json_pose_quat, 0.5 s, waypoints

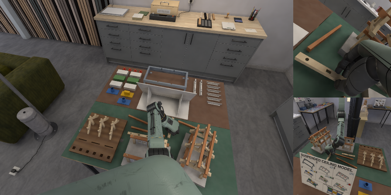R 365 469 24, 2 -1 -100, 78 -63 2, 13, tips 19 37 149, 31 69 151, 8 71 150, -13 48 73. Base. Head 72 50. Camera 55 74 947, 20 61 -76, 95 -31 0
{"arm": {"position": [0.365, 0.469, 0.024], "rotation": [0.010, 0.901, 0.433, 0.006], "gripper": 0.013, "thumb": [0.019, 0.037, 0.149], "index": [0.031, 0.069, 0.151], "middle": [0.008, 0.071, 0.150], "ring": [-0.013, 0.048, 0.073]}, "base": [0.000, 0.000, 0.000], "head": [1.252, 0.869]}

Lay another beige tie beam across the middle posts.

{"arm": {"position": [0.341, 0.461, 0.054], "rotation": [0.015, 0.813, 0.582, 0.016], "gripper": 0.000, "thumb": [0.020, 0.049, 0.146], "index": [0.030, 0.064, 0.149], "middle": [0.007, 0.066, 0.148], "ring": [-0.013, 0.051, 0.068]}, "head": [1.249, 0.869]}
